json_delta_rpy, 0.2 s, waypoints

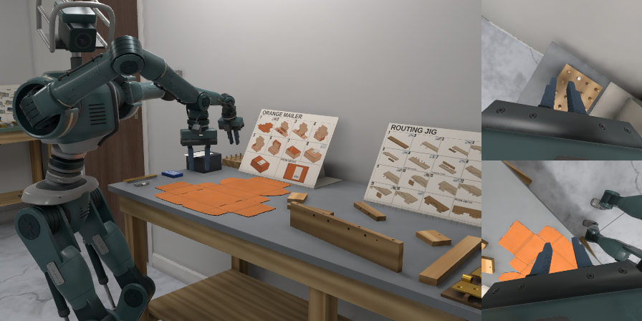R 432 22 167, 0 0 -100, -87 -49 0, 38. L 312 829 104, 8 33 -94, 98 -20 1, 20. Base. Camera 1006 -1532 542, -26 94 -21, 96 27 -1

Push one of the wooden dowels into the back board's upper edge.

{"right": {"position": {"x": -0.1, "y": -0.1, "z": -0.9}, "rotation": {"roll": 0.3, "pitch": -0.3, "yaw": 0.0}}, "left": {"position": {"x": 0.2, "y": 0.1, "z": 0.0}, "rotation": {"roll": 0.0, "pitch": -0.2, "yaw": 0.7}}, "base": {"forward": -0.2, "left": 0.2, "turn_left": 0.0}}
